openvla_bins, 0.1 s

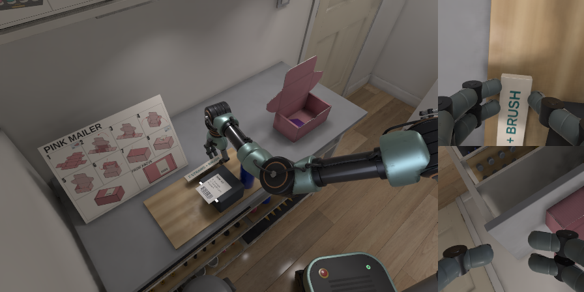R 806 -112 1122, -62 14 77, -78 0 -62, 30, tips 0 -24 130, 12 23 130, -12 23 131. L -9 45 1097, -3 64 77, 66 59 -46, 25, tips 0 25 145, 12 -17 147, -12 -18 146. Base. Camera 913, 0 -65 -76

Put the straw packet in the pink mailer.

128 128 128 128 128 128 60 128 128 128 128 128 128 128 128 128 136 127 128 126 138 139 20 128 128 128 128 128 128 128 128 128 128 128 128
